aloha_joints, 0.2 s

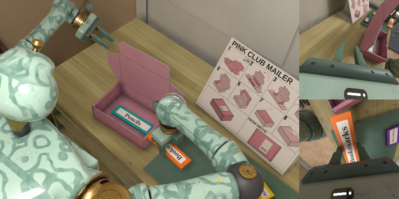R joints 89 43 -94 118 115 -103 29, 396 -162 119, 0 -1 -100, 98 -19 0, 46. L joints 59 35 -23 54 131 -105 -41, 612 282 181, 23 -83 -51, -96 -27 0, 30. Torso joints 384. Base. Camera -123 -482 1118, 50 38 -78, 61 -79 0
[1.024, 0.612, -0.403, 0.937, 2.285, -1.831, -0.717, 0.28, 1.561, 0.743, -1.649, 2.063, 1.999, -1.794, 0.504, 0.42, 0.384, 0.000, 0.000, 0.000]

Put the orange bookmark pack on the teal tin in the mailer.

[1.024, 0.612, -0.403, 0.936, 2.286, -1.832, -0.717, 0.28, 1.561, 0.514, -1.644, 1.888, 2.006, -1.792, 0.495, 0.40, 0.384, 0.000, 0.000, 0.000]
